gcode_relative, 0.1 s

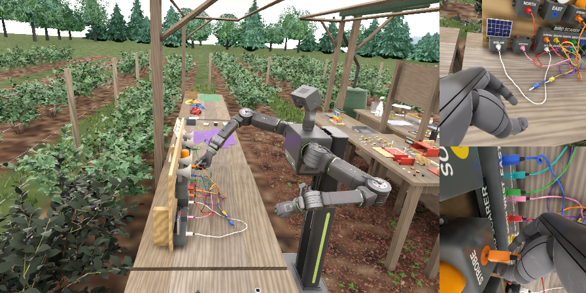R 665 -54 1032, 73 66 -19, -9 -18 -98, 12, tips 13 22 104, 13 57 105, 5 37 63, -8 34 55, -18 33 50. L 270 373 1021, -5 -75 -66, -98 -9 18, 11, tips 13 -22 104, 13 -56 105, 5 -36 62, -8 -33 55, -18 -33 50. Base. Camera 653 1483 1739, -7 -93 -35, -100 6 5

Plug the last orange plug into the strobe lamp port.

T1 G91 G1 X-1.7 Y0.8 Z-0.6 A0.2 B-0.8 C0.9 S11.6
T2 G91 G1 X0.0 Y0.0 Z0.0 A0.0 B0.0 C0.0 S11.7
